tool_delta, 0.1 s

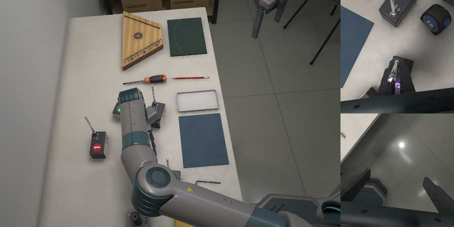R 362 914 945, 0 100 0, 77 0 64, 128. L -120 1052 475, 15 97 -18, -77 -1 -64, 10. Camera 1126, -4 86 51, 100 4 0

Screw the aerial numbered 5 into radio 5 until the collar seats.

R500500500500500500500 L500499503495500525490
